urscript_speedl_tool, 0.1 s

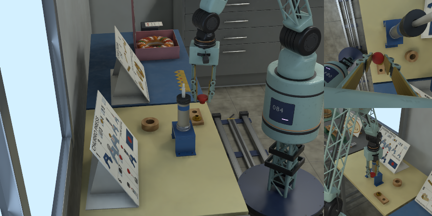R 160 969 1772, -1 100 0, -99 -1 15, 46. Base. Camera 1993, -1 50 87, 100 2 0

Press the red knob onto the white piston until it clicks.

speedl(in_tool([0.049, 0.027, -0.269, 0.00, 0.00, 0.00]), a=5)
rq_move(201)
set_base([0.000, 0.000, 0.00])
